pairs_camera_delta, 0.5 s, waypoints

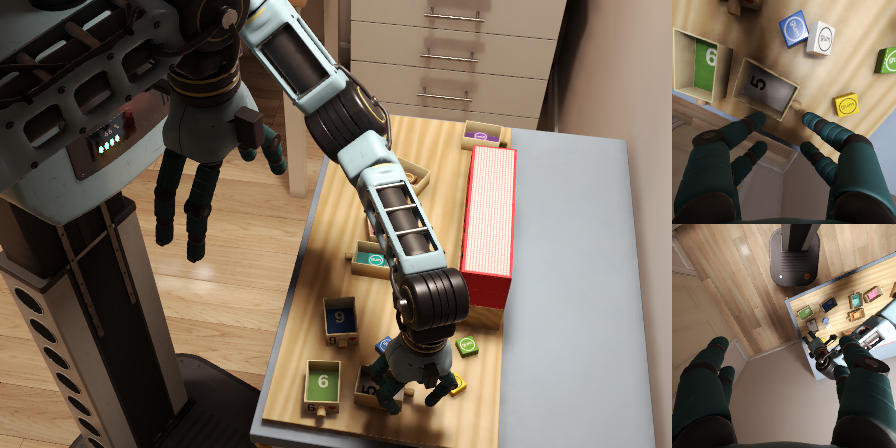R -109 -27 779, 0 67 74, 53 -63 56, 112, tips 19 -66 131, 19 66 131, -19 66 131, -19 -66 131. L 102 234 1128, -7 66 75, 96 -16 23, 37, tips 19 26 131, 19 -27 131, -19 -27 131, -19 27 131. Base. Camera 1873, -1 -67 -74

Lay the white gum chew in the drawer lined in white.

R: position x=+0 y=+0 z=+0 | L: position x=+43 y=-36 z=+34 rotation rx=+2.9 ry=-32.3 rz=-37.1 grip=-1 thumb thumb_x=+0 thumb_y=+0 thumb_z=+0 index index_x=+0 index_y=+0 index_z=+0 middle middle_x=+0 middle_y=+0 middle_z=+0 ring ring_x=+0 ring_y=+0 ring_z=+0 | base forward=+0 left=+0 turn_left=+0.0
